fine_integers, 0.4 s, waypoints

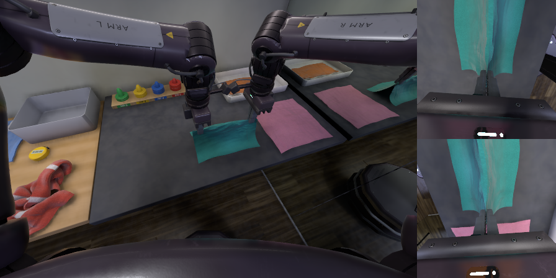R 538 -159 89, 0 0 -100, 96 28 0, 2. L 483 30 89, 0 0 -100, -96 -28 0, 2. Base. Head 0 52. Camera 132 -1 493, 61 0 -79, 0 -100 0
53795,-15889,8933,18838,25116,-20,210,48307,2987,8936,-25128,18839,-18,208,0,0,0,12,9089

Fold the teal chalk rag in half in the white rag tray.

53835,-15818,14081,18831,25110,-56,0,48405,3002,14067,-25122,18859,33,48,-3,-3,0,-12,9082
